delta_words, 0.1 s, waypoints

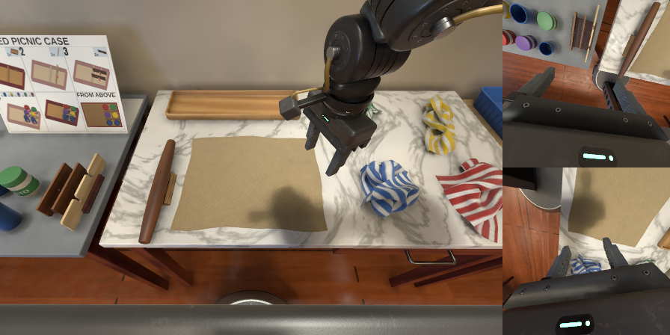R 135 347 275, 0 100 0, -43 0 90, 60. L -474 243 275, 0 100 0, 100 0 0, 110. Base. Head 0 54. Camera 1392, 0 81 58, 100 0 0

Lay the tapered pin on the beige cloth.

R right 55 down 20 near 13 cw 16 close 7 L right 0 tipaway 0 B500500500 E501500
